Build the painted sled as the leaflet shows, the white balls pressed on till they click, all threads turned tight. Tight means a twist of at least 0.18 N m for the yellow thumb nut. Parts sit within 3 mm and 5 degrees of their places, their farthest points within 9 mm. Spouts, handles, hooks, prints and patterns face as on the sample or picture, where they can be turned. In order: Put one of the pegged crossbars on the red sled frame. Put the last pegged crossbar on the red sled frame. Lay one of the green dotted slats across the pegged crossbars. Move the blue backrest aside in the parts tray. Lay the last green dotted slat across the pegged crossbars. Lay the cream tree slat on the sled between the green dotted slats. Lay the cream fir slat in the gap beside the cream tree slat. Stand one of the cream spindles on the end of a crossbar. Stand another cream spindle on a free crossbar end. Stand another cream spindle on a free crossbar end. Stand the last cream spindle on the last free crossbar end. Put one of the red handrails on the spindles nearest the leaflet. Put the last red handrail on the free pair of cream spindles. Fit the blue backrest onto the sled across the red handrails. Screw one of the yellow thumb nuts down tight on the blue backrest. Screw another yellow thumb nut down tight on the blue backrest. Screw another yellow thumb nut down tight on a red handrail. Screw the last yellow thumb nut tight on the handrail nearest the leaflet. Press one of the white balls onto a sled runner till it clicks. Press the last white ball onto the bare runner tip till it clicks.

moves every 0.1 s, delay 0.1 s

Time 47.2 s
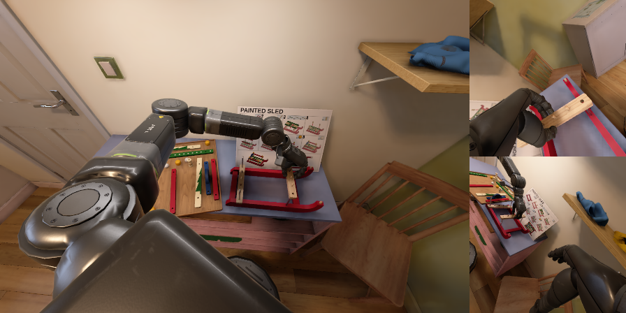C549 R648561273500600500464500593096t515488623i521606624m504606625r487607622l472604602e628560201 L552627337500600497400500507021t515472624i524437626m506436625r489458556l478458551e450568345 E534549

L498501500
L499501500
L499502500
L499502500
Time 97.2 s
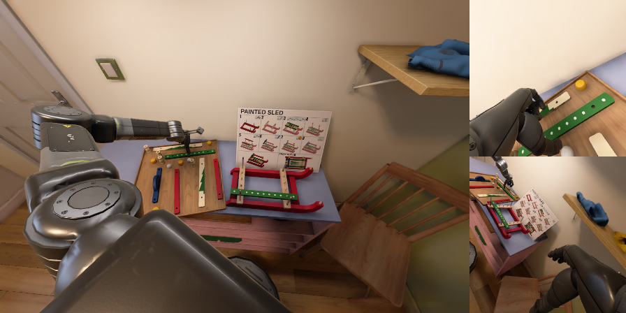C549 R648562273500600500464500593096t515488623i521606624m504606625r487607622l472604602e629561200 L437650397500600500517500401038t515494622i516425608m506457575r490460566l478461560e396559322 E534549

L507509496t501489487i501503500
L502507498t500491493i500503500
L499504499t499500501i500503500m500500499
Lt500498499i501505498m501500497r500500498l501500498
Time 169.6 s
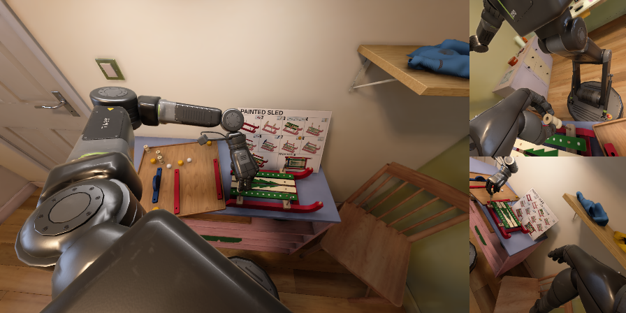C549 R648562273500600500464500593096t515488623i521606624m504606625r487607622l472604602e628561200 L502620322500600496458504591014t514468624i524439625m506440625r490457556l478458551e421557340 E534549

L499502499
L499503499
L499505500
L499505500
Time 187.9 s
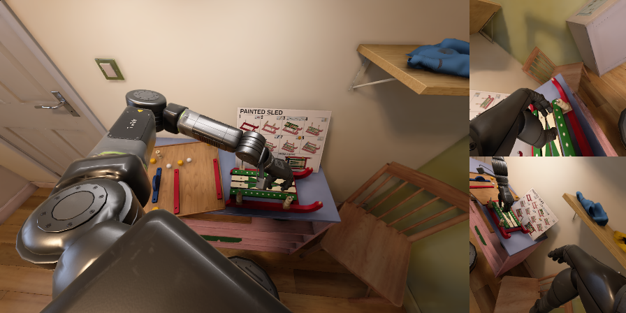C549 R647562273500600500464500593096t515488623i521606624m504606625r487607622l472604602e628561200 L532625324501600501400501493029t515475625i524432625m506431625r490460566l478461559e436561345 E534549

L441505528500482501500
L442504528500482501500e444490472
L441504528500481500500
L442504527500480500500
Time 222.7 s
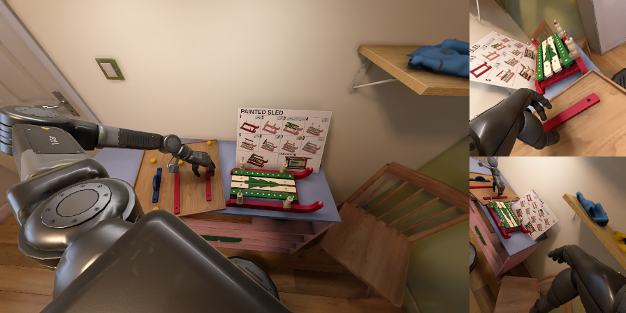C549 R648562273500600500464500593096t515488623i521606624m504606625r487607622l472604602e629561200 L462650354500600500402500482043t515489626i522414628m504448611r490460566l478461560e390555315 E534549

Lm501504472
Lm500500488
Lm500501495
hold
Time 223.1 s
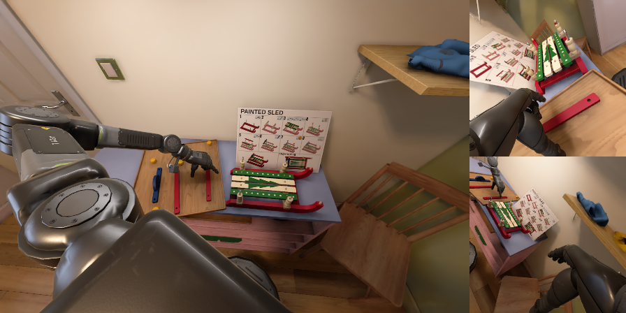C549 R648562273500600500464500593096t515488623i521606624m504606625r487607622l472604602e629561200 L462650354500600500402500482072t515512623i515394624m506456576r490460566l478461560e390555315 E534549

L503501501500501500500t500490502i500505502
L507503503500502500500t500484501i500511502
L508505504t500484499
L505507502t500489494i500512498
L501507501t500491488i500510492
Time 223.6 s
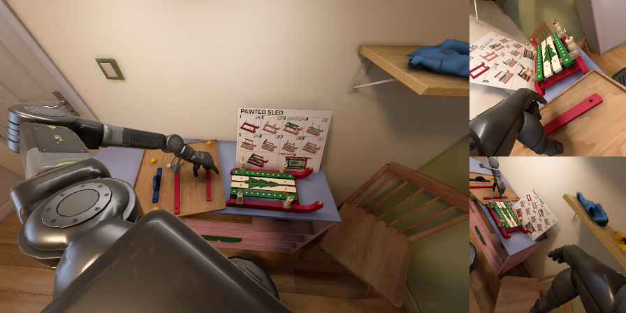C549 R648562273500600500464500593096t515488623i521606624m504606625r487607622l472604602e629561200 L465652356500600500401500484053t515498624i515404626m506456574r490460566l478461560e392556317 E534549

L500505500t501490484i500511487
L500502499t501490487i501511484
Lt501488493i501511489
Lt501490498i501511495
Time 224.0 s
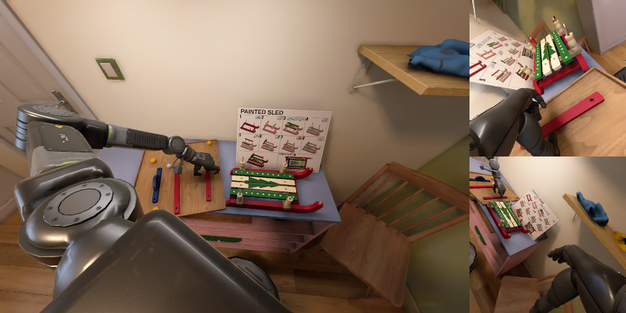C549 R648562273500600500464500593096t515488623i521606624m504606625r487607622l472604602e629561200 L465654356500600500401500484033t516485609i516419613m506456574r490460566l478461560e393557319 E534549

Lt500500499i500500499
Lt500498499i500502499m500500498r500500498l501499499
Lt500500499i500503500m501500500r500501500l501500500
Lt500498500r500500501
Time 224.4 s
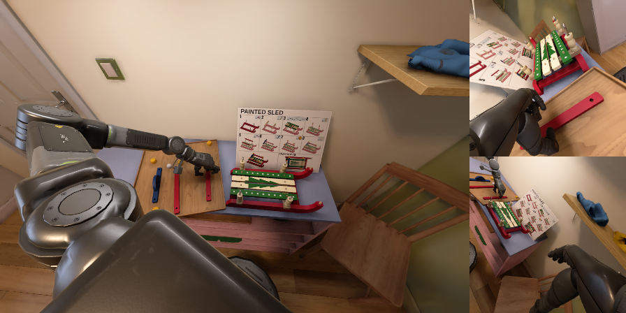C549 R648562273500600500464500593096t515488623i521606624m504606625r487607622l472604602e629561200 L465654356500600500401500484023t516479606i516426608m506456574r490460566l479461559e393557319 E534549

Lt500498500m500500501r500500501l500500501
Li500501499l499500500
L499503500500501500500t500500501i500501500l500499500
L499508500500502500500t500501500i500502499l500500499
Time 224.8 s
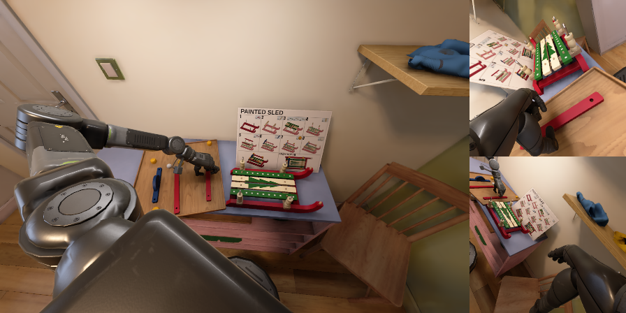C549 R648562273500600500464500593096t515488623i521606624m504606625r487607622l472604602e629561200 L465654356500600500401500484018t516476606i517431607m506456574r490460566l478461560e393557319 E534549

L499512500500502500500t501498499i501504499m500500498r500500498
L500514500t501499500i500500501m501500500r499500500l500501500
L500515499i500499500m500500501r500500501
L500514499m500500501r500500501l500500501
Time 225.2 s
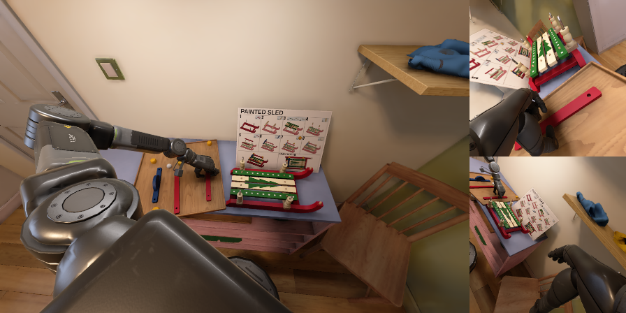C549 R648562273500600500464500593096t515488623i521606624m504606625r487607622l472604602e629561200 L465660356500600500401500486016t517475606i517432608m507456573r490460565l478461559e395559321 E534549

L500511499i500499500
L500509500
hold
L500501500
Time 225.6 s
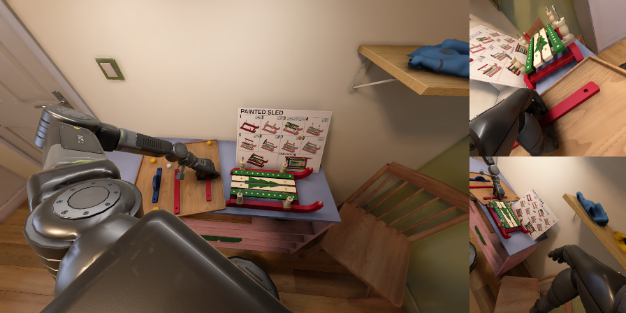C549 R648562273500600500464500593096t515488623i521606624m504606625r487607622l472604602e629561200 L465664356500600500401500486017t517475606i517431607m506456574r490460566l478461560e397561323 E534549

hold
Lt499500500
Li499499501
Lt500495500i500504501
L499501499
Li501505500
Li500505500
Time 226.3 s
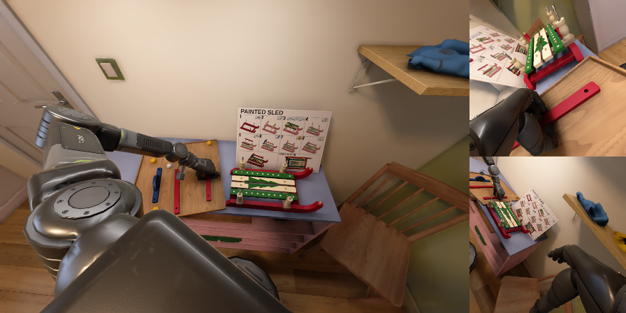C549 R648562273500600500464500593096t515488623i521606624m504606625r487607622l472604602e628561200 L465664356500600500401501486012t517472606i517434608m506456574r490460566l478461560e397561323 E534549

L499500500t500498500i500505500
Lt500499500i500500501
Lt500501499i500501499r500500499l501500499
Lt500498498i500503498m500500497r500500497l501500498
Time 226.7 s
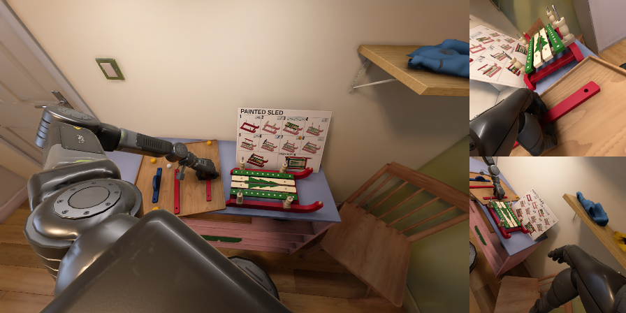C549 R648562273500600500464500593096t515488623i521606624m504606625r487607622l472604602e628561200 L465664356500600500401500486009t517471607i518437608m506457574r490460566l478461560e397561323 E534549

L499500499t501496498i501505498l501500497
Lm500500497r500500497
Lt500495498i501506498m500500497r500500497l501500497
L500501500m500500497r500500497
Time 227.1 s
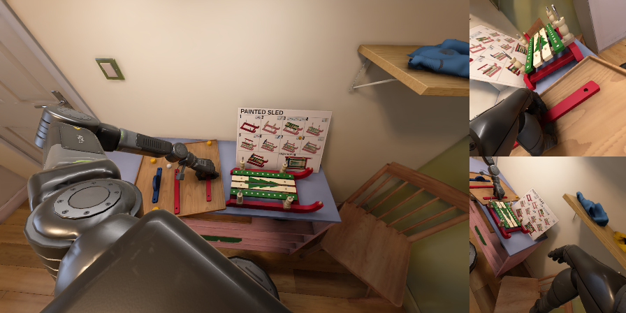C549 R648562273500600500464500593096t515488623i521606624m504606625r487607622l472604602e629561200 L465664356500600500401500486008t518470606i518438607m506456571r490460563l479461557e397561323 E534549

Lt500495498i501507498m500500497r500500497l501499498
Lm500500497r500500497l500500498
hold
Lm500500497r500499497l500500498
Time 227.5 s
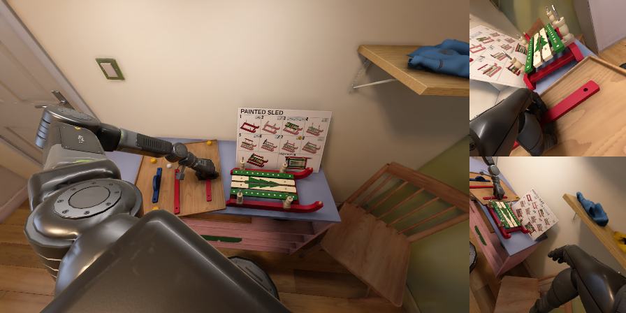C549 R648562273500600500464500593096t515488623i521606624m504606625r487607622l472604602e629561201 L465664356500600500401500486008t518470606i518438607m506456567r490460560l479461554e397561323 E534549

hold
L500496500m500500497l500499498
L500485500
L502470500500498500500m500499498r499499499l500499499
L506455500500493500500
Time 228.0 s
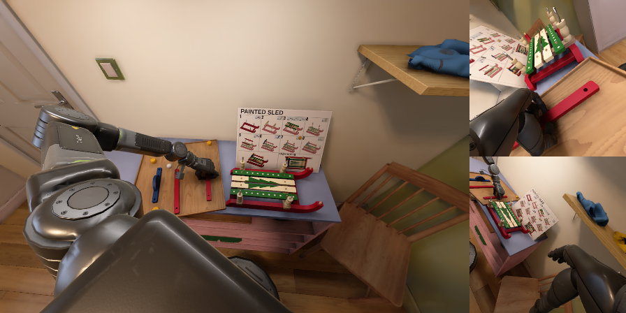C549 R648562273500600500464500593096t515488623i521606624m504606625r487607622l472604602e629561200 L465662356500600500401500486008t518470606i518438608m506456564r490459557l479460552e396560322 E534549

L512451500500488500500
L518458500499484500500r500498499l500499499
L522465501499482500500
L524470502500481500500
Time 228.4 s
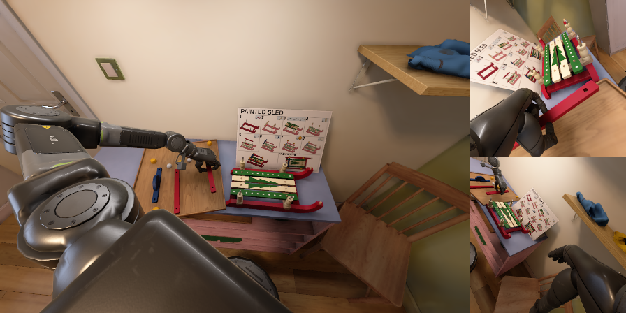C549 R648562273500600500464500593096t515488623i521606624m504606625r487607622l472604602e629561201 L469644356500600500404500472008t518470606i518438608m506455563r490458556l478459551e390555316 E534549

L528475503500480500500
L532480503500479500500
L534483503500478500500
L541485503500474500500
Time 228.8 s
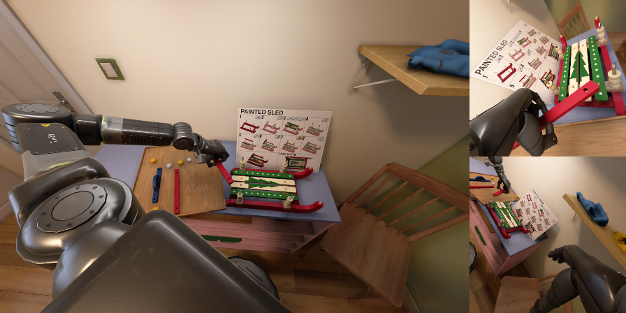C549 R648562273500600500464500593096t515488623i521606624m504606625r487607622l472604602e629561200 L480634357500600500416500446008t518469606i518438608m506455563r490457556l478459551e393555319 E534549

L550487504500469500500
L558489504501465500500e563507547
L561490504501465500500
L561491505500467500500
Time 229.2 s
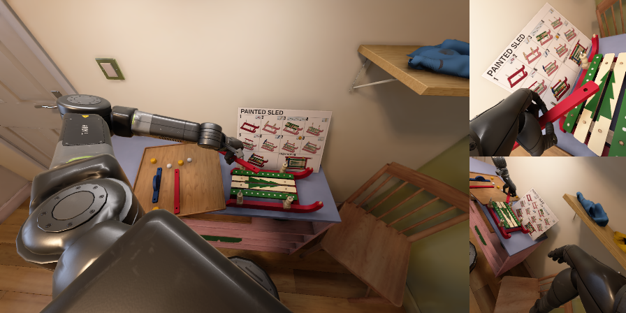C549 R648562273500600500464500593096t515488623i521606624m504606625r487607622l472604602e629561200 L500629358500600500445500417008t518469606i518438608m506455563r490457556l478459551e410558334 E534549

L558494504500470500500
L548498502500477500500
L535502501500485500500
L519506500500492500500
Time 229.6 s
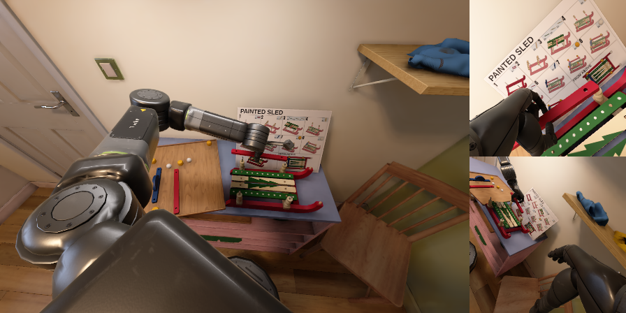C549 R648562273500600500464500593096t515488623i521606624m504606625r487607622l472604602e628561200 L523626360500600500483500401008t518469606i518438608m506455563r490457556l478459551e441561345 E534549

L506508500
L499507500e503501500
L497504500
hold
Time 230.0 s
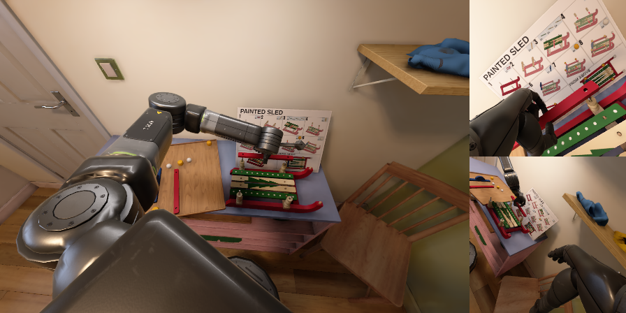C549 R648562273500600500464500593096t515488623i521606624m504606625r487607622l472604602e628561200 L529629361499600500490500400008t518469606i518438608m506455563r490457556l478459551e449564346 E534549

hold
L499499500
hold
hold
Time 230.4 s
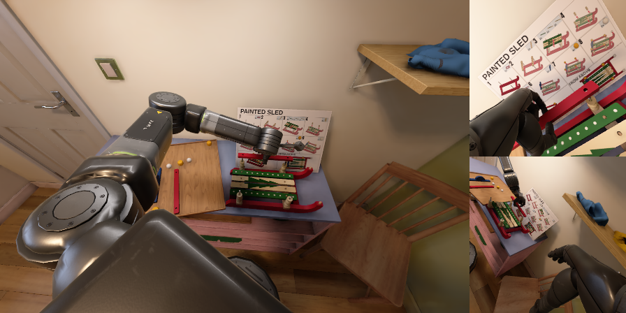C549 R648562273500600500464500593096t515488623i521606624m504606625r487607622l472604602e628561200 L529630361500600500490500400008t518469606i518438608m506455563r490457556l478459551e449564346 E534549

hold
hold
L498499500
hold
L498499500
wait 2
L498501500
L498502500500501499500
L498502500
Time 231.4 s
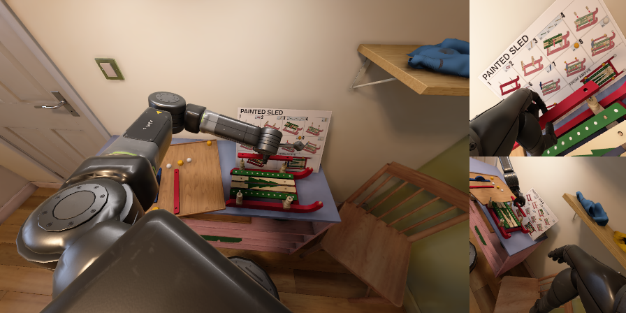C549 R648562273500600500464500593096t515488623i521606624m504606625r487607622l472604602e628561200 L529630361500600500490500401008t518469606i518438608m506455563r490457556l478459551e449564346 E534549

L498501500t499496498i501508496
L499500500
hold
hold
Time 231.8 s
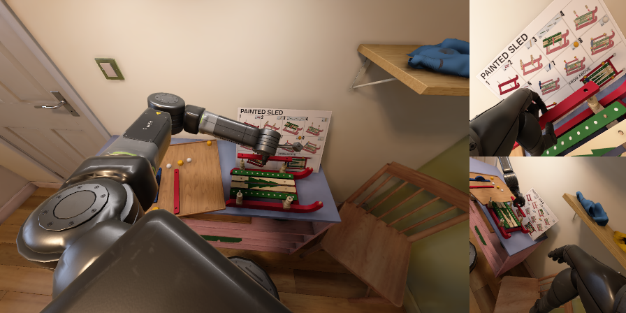C549 R648562273500600500464500593096t515488623i521606624m504606625r487607622l472604602e628561200 L528631361500600500489500401008t518470607i518438608m506455563r490457556l478459551e448564346 E534549

hold
L499498500500499500500
L500498500
hold
hold
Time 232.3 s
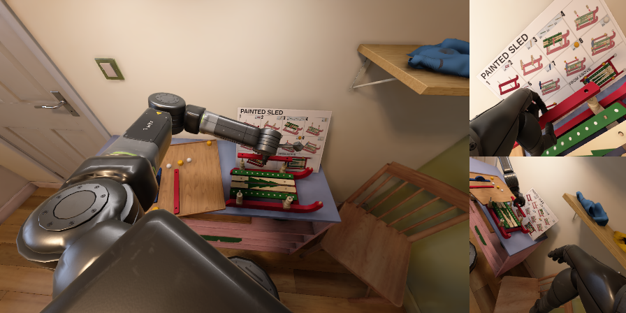C549 R648562273500600500464500593096t515488623i521606624m504606625r487607622l472604602e628561200 L529631361500600500490500400008t517470607i518438608m506455563r490457556l478459551e449564346 E534549

L499500499
hold
hold
L498499500
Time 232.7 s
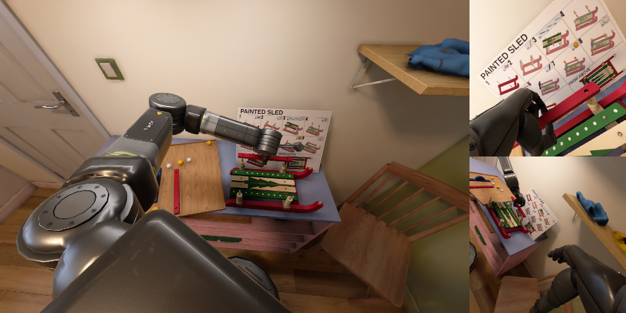C549 R648562273500600500464500593096t515488623i521606624m504606625r487607622l472604602e628561200 L529631361500600500490500400008t517470607i518438608m506455563r490457556l478459551e449564346 E534549

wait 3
L498499500500499499500
L498500500500498499500
hold
L499500500
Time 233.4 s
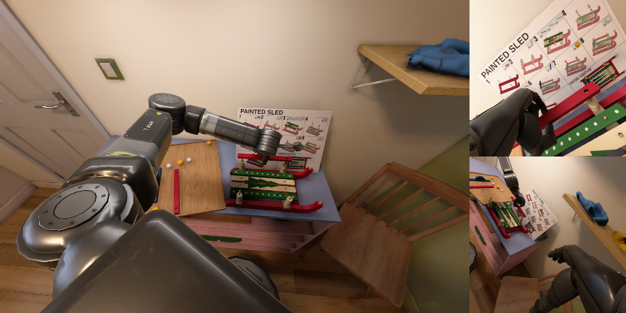C549 R648562273500600500464500593096t515488623i521606624m504606625r487607622l472604602e628561200 L529631361501600500492500400008t517470607i518438608m506455563r490457556l478459551e449565346 E534549

L499501500
hold
L498502499
L498502500
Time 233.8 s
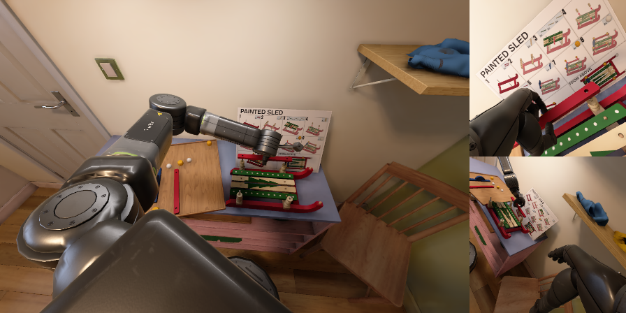C549 R648562273500600500464500593096t515488623i521606624m504606625r487607622l472604602e628561200 L529632361501600500492500400008t517470607i518438608m506455563r490457556l478459551e449565346 E534549

L498502500
L499501500
L499501499
hold
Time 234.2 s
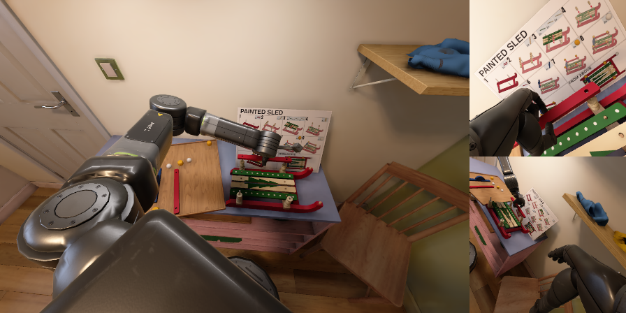C549 R648562273500600500464500593096t515488623i521606624m504606625r487607622l472604602e628561200 L528633361501600500492500400008t517470607i518438608m506455563r490457556l478459551e449565346 E534549

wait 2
L499500500
L499501500
L499501499
L499500499
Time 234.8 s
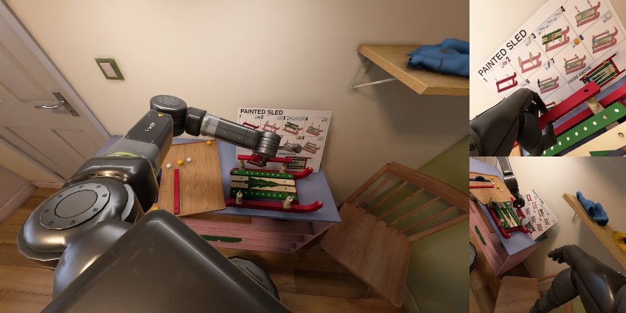C549 R648562273500600500464500593096t515488623i521606624m504606625r487607622l472604602e628561200 L529634361501600500492500400008t517470607i518438608m506455563r490457556l478459551e449566346 E534549

L499501500
L499501500
L499502500
hold
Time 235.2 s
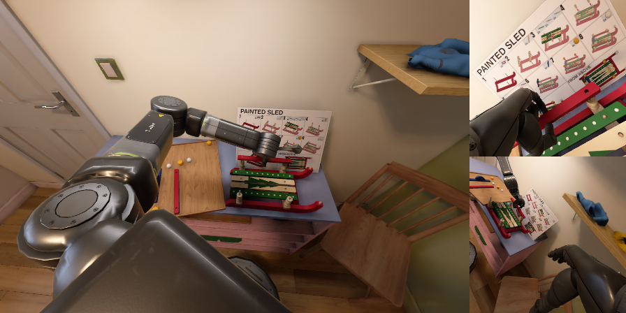C549 R648562273500600500464500593096t515488623i521606624m504606625r487607622l472604602e628561200 L529634361501600500492500400008t517470607i518438608m506455563r490457556l478459551e449566346 E534549

L498502500
L498502499
L498502499
hold
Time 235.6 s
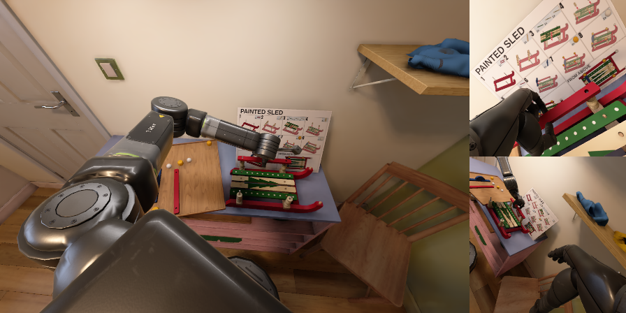C549 R648562273500600500464500593096t515488623i521606624m504606625r487607622l472604602e628561200 L529636361501600500492500400008t517470607i518438608m506455563r490457556l478459551e449567345 E534549

hold
L499499500
hold
L499501500
L499505500
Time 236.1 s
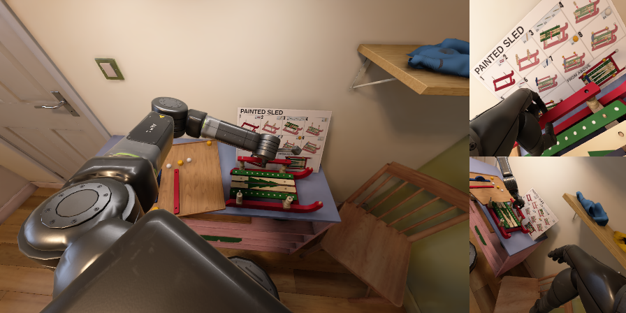C549 R648562273500600500464500593096t515488623i521606624m504606625r487607622l472604602e628561200 L529636361501600500492500400008t517470607i518438608m506455563r490457556l478459551e449567345 E534549

L499508499
L499508499
L499505500
L499502500
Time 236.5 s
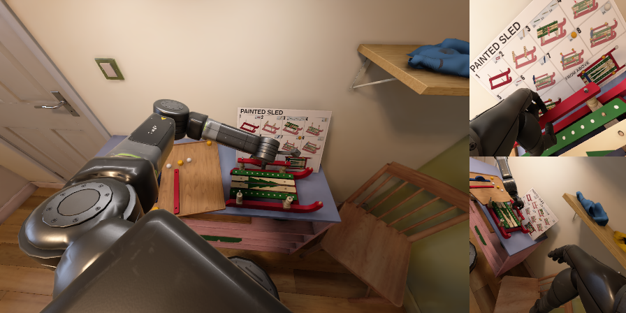C549 R648562273500600500464500593096t515488623i521606624m504606625r487607622l472604602e628561200 L529639361501600500492500400008t517470607i518438608m506455563r490457556l478459551e450569345 E534549

hold
hold
Lt500498499i501504498
L498499500t501500500i500501500
L498498500t500501500i500499500
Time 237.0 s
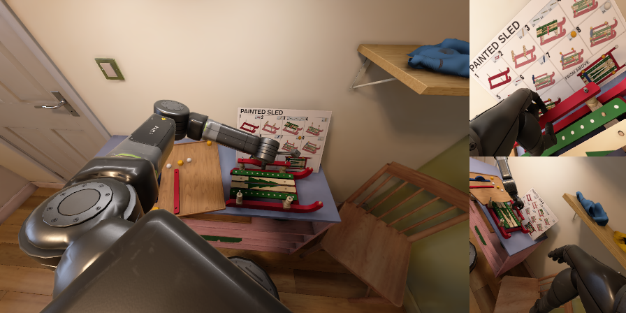C549 R648562273500600500464500593096t515488623i521606624m504606625r487607622l472604602e628561200 L529640361501600500492500400008t517470607i518438608m506455563r490457556l478459551e450569345 E534549

L499497500t500502500i500498500
L499493500t500503500i500498500e501494501
L499490499t499503500i499497500
L499492499t499508500i499492499m500501504r500502504l500501503
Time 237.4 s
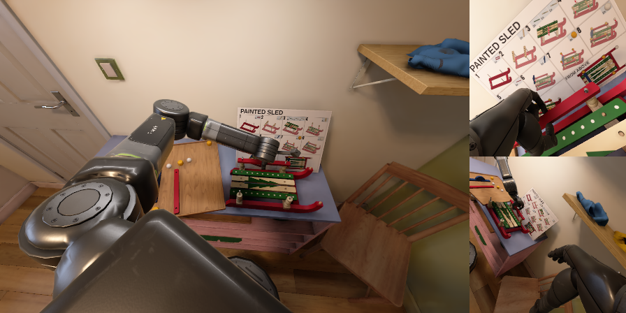C549 R648562273500600500464500593096t515488623i521606624m504606625r487607622l472604602e628561200 L529639361501600500492500400011t517472607i518436608m506455563r490457556l478459551e450568345 E534549

Lt499507501i499492500m500502507r500501503
Lt499505500i499494500m500502508r500502507l501502506
Lt500502499m500500506l501501503
L498499500t500500499m500499505r500500504
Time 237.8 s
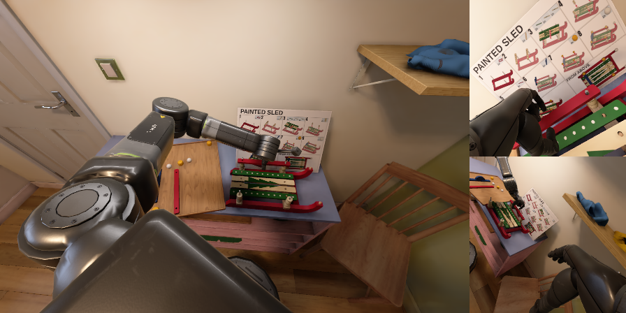C549 R648562273500600500464500593096t515488623i521606624m504606625r487607622l472604602e628561200 L529637361501600500492500400022t516479607i517428608m506457569r490458560l478460554e450567346 E534549

L498493500t500498499i500502499r500501504l500500504
L497483500t501496499i501504498m500500501r500500502l500500503
L488476498501503500500t501496500i501504500m500500501r500501502l500500503
L473474495500508500500t500498500i500502500
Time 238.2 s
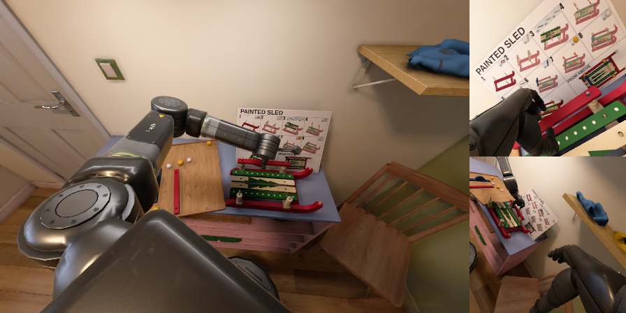C549 R648562273500600500464500593096t515488623i521606624m504606625r487607622l472604602e628561200 L528634361501600500492500400020t516478606i517429607m506457574r490460565l478461559e449566346 E534549

L456481492500513500500t500500501
L443491489500517500500t500501500i500501500e432485485
L437502487500520500500t500498499i500504499m500500498r500500499l501500499
L437509487500522500500t500499500i500501500m499500500r500499500l501500500
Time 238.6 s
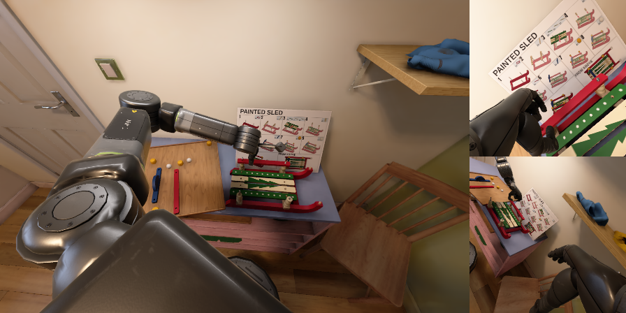C549 R648562273500600500464500593096t515488623i521606624m504606625r487607622l472604602e628561200 L513627358501600500475501403018t517476606i517431607m506457574r490460566l478461559e428560342 E534549

L438512488500524501500i500499500m500500501
L438513488499524501500m500500501r500500501
L438513487499524500500
L440513487499524500500
